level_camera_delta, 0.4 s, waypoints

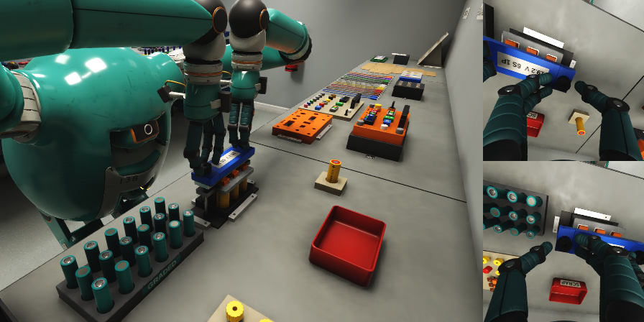R -57 251 461, 0 100 0, 28 0 96, 34, tips 0 -26 145, 12 25 147, -12 25 147. L 15 251 582, 0 100 0, 24 0 97, 34, tips 0 26 145, 12 -25 147, -12 -25 147. Base. Camera 383, 2 47 88, 100 -4 0

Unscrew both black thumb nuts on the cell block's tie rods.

R500504500500501500490t500508500i500491500m500491500 L500504500500500500491t500493500i500508500m500508500 B500500500
